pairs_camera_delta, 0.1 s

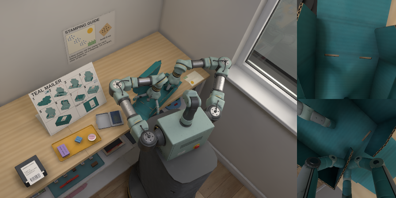R 141 -76 1936, -30 58 75, 44 -61 65, 0, tips 0 -10 133, 5 4 132, -5 5 132. L 3 33 1858, -30 65 70, -95 -18 -24, 142, tips 0 108 128, 95 -55 129, -96 -55 128. Base. Camera 2360, 11 -60 -79

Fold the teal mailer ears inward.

R: position x=-5 y=+4 z=-4 rotation rx=+2.4 ry=-6.1 rz=-6.4 grip=+15 thumb thumb_x=+0 thumb_y=+19 thumb_z=-16 index index_x=-21 index_y=-14 index_z=-24 middle middle_x=+22 middle_y=-15 middle_z=-26 | L: position x=-6 y=+10 z=+7 rotation rx=-4.4 ry=-2.7 rz=+0.8 thumb thumb_x=+0 thumb_y=+5 thumb_z=-5 index index_x=-1 index_y=+0 index_z=+1 middle middle_x=+15 middle_y=+8 middle_z=+12 | base forward=+0 left=+0 turn_left=+0.0
